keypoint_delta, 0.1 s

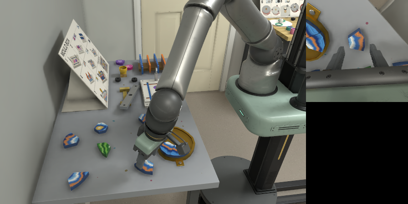R -19 562 525, -22 96 16, -60 0 -80, 54. Camera 612, 0 57 82, 100 0 0

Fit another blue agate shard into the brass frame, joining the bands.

R500507500500500500500500500
